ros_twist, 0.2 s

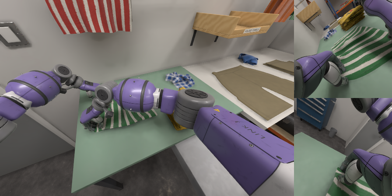R 422 242 816, 0 0 -100, -23 97 0, 15, tips 15 31 124, 21 63 125, 4 61 126, -12 61 122. L 604 291 816, 0 0 -100, -36 93 0, 18, tips 15 -31 125, 21 -64 125, 4 -64 125, -13 -60 121. Base. Head 0 45. Camera 186 0 1249, 71 0 -71, 0 -100 0

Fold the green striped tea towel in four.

right_twist: {linear: {x: 0.003, y: -0.017, z: 0.000}, angular: {x: 0.00, y: 0.00, z: 0.00}}
right_gripper: {position: 0.008}
right_thumb: {thumb_x: 0.000, thumb_y: 0.006, thumb_z: 0.000}
right_index: {index_x: 0.000, index_y: -0.014, index_z: 0.001}
right_middle: {middle_x: 0.000, middle_y: -0.018, middle_z: 0.001}
right_ring: {ring_x: 0.000, ring_y: -0.015, ring_z: 0.000}
left_twist: {linear: {x: 0.005, y: -0.010, z: 0.000}, angular: {x: 0.00, y: 0.00, z: 0.00}}
left_gripper: {position: 0.010}
left_thumb: {thumb_x: 0.000, thumb_y: -0.014, thumb_z: 0.000}
left_index: {index_x: 0.000, index_y: 0.015, index_z: 0.000}
left_middle: {middle_x: 0.000, middle_y: 0.016, middle_z: -0.001}
left_ring: {ring_x: 0.000, ring_y: 0.013, ring_z: -0.002}
cmd_vel: {linear: {x: 0.000, y: 0.000}, angular: {z: 0.00}}
head: {pan: 0.00, tilt: 0.00}
